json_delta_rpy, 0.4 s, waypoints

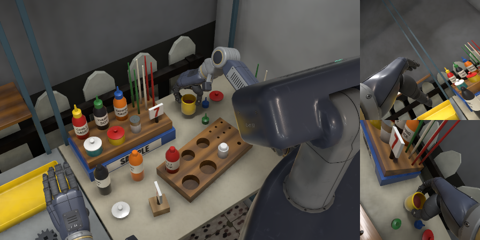R 557 -468 74, 0 0 -100, 96 29 0, 45, tips 15 13 124, 24 72 125, 6 73 125, -9 40 59, -21 39 54. L 508 79 254, 75 -43 -50, -43 25 -87, 96, tips 15 12 123, 21 -106 124, 4 -106 125, -13 -107 122, -28 -104 102. Base. Camera 2 336 1070, 39 -54 -75, -81 -59 0

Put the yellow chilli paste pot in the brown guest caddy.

{"right": {"position": {"x": -54.6, "y": 55.1, "z": 46.0}, "rotation": {"roll": 0.2, "pitch": 0.1, "yaw": 9.3}, "grip": 0.32, "thumb": {"thumb_x": 1.2, "thumb_y": 22.2, "thumb_z": -3.9}, "index": {"index_x": -1.4, "index_y": -11.5, "index_z": -2.3}, "middle": {"middle_x": -0.3, "middle_y": -11.4, "middle_z": -3.2}, "ring": {"ring_x": -0.6, "ring_y": 0.7, "ring_z": -1.7}, "little": {"little_x": -0.2, "little_y": 1.2, "little_z": -2.3}}, "left": {"position": {"x": 0.0, "y": 1.0, "z": 0.8}, "thumb": {"thumb_x": 0.0, "thumb_y": -0.1, "thumb_z": 0.0}, "index": {"index_x": 0.0, "index_y": 0.1, "index_z": 0.0}, "middle": {"middle_x": 0.0, "middle_y": 0.1, "middle_z": 0.0}}, "base": {"forward": 0.9, "left": 0.2, "turn_left": 0.0}}
